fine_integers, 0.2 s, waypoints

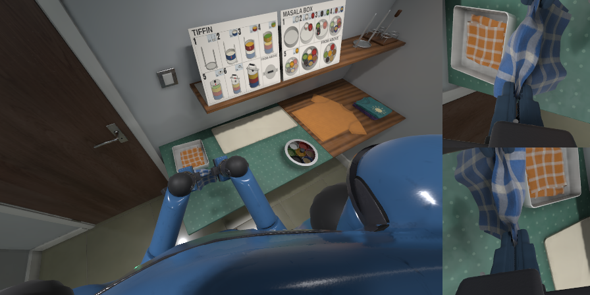R 413 -88 246, 46 23 -86, 87 4 48, 5. L 408 20 246, 49 -12 -87, -87 -4 -49, 7. Base. Camera 90 -25 911, 54 -15 -83, -28 -96 0
41311,-8763,24573,19089,21188,7368,501,40831,1987,24622,-19911,19710,-6468,735,0,0,0

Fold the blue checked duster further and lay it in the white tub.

41811,-8523,24335,19116,21206,7251,652,41343,2317,24343,-19970,19723,-6414,709,2489,1545,11
